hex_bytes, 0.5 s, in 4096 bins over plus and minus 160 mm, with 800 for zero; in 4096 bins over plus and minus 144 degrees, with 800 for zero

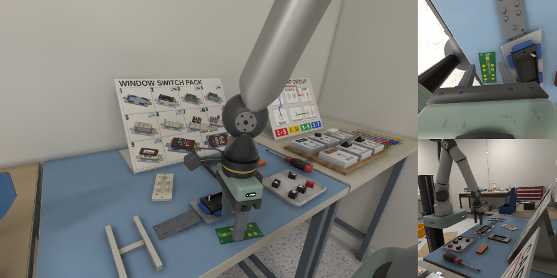R 66 312 345, 0 100 0, -27 0 96, 55. Camera 346, 2 36 93, 100 -6 0

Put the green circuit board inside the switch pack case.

7F28098628008008008C7
